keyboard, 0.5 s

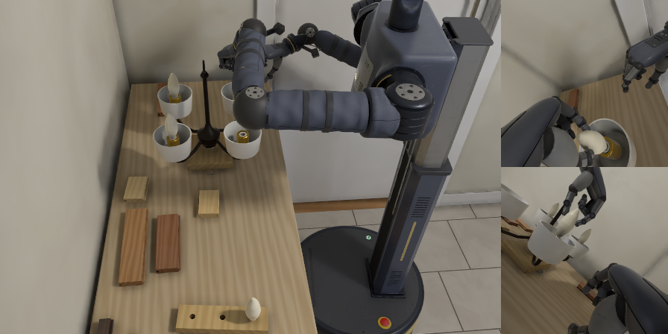R 32 932 1418, -48 85 -23, -77 -53 -36, 32, tips 15 14 124, 15 79 126, 6 44 74, -10 40 66, -21 39 60. L -35 827 1264, 0 100 0, 55 0 -84, 12, tips 10 -28 123, 18 -65 125, 7 -45 70, -10 -42 62, -22 -41 56. Base. Camera 1894, 0 69 72, 100 0 0

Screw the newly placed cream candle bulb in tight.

L> x12 thumb -2 -5 2 index 3 3 1
